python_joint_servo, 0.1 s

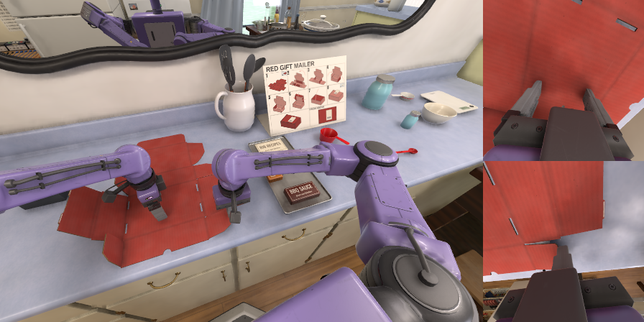R joints 80 50 97 125 -60 -109 117, 390 -122 27, 1 6 -100, -11 -99 -6, 0. L joints 119 17 48 90 -38 -72 -12, 519 81 15, 0 0 -100, -100 -6 0, 83. Torso joints 750. Base. Camera 118 -35 552, 63 -29 -72, -42 -91 0
right.servo_j([1.396, 0.868, 1.696, 2.186, -1.043, -1.909, 2.039])
right.gripper.move(0.000)
left.servo_j([2.077, 0.298, 0.834, 1.579, -0.668, -1.255, -0.217])
left.gripper.move(0.083)
torso.move(0.750)
base.move(0.000, 0.000, 0.000)

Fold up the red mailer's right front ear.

right.servo_j([1.319, 0.942, 1.826, 2.216, -1.060, -1.765, 1.912])
left.servo_j([2.046, 0.290, 0.823, 1.568, -0.688, -1.229, -0.223])
left.gripper.move(0.084)
torso.move(0.749)
